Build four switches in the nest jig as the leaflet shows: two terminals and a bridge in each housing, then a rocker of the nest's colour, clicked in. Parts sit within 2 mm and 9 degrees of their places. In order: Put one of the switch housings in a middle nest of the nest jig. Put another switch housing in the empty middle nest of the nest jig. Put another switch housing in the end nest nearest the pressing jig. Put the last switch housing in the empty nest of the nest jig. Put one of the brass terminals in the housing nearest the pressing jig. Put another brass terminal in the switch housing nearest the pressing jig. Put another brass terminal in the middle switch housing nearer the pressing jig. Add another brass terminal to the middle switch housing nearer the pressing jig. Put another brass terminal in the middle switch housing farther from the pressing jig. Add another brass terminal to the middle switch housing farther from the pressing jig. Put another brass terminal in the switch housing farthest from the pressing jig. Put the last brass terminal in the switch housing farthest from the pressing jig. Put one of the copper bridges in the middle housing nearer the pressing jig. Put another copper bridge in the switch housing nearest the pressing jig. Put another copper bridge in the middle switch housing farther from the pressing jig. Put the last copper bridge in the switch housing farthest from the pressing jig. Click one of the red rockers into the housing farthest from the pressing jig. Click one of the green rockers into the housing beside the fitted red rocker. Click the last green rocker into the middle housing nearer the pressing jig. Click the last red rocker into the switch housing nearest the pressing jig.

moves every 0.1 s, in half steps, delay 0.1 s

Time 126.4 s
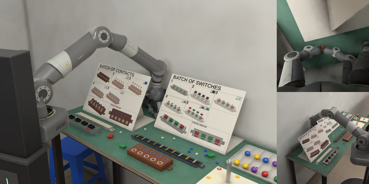C521 R524689658493600501451496587006t500483658i530621660m500513660r470620661e455569617

hold
hold
R500496500
R500490500i500498501m500499500r500499501
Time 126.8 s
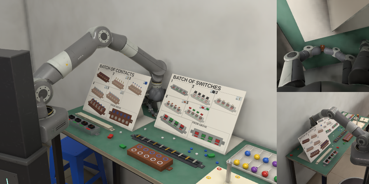C521 R524689658493600501451496587006t500483658i530617663m500513660r470616664e455569617

R500486500
R500486500
R500490500m500498499
hold
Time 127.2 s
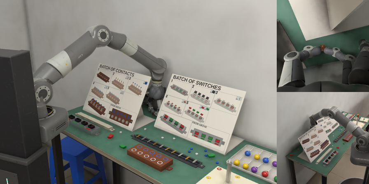C521 R524687658493600501451496587006t500483658i530615664m500513660r470616664e454567616

hold
hold
R500486500502496500500
R502468502502490500500
R509454506505470497500
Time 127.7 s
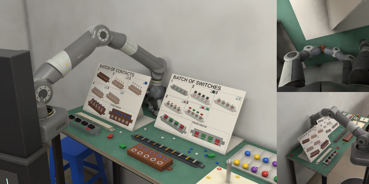C521 R524686658493600501451496587006t500483658i530615664m500513660r470615664e454566616

R517450511509450496500e502480479
R521446512512442498500
R518444511512442500500
R514438509512446500500
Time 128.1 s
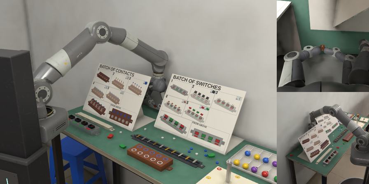C521 R526676660495600505428493569006t500483658i530615664m500513660r470615664e455562611

R508430509512452500500
R499426506509470502500
R493424506505488503500
R482426504503506504500
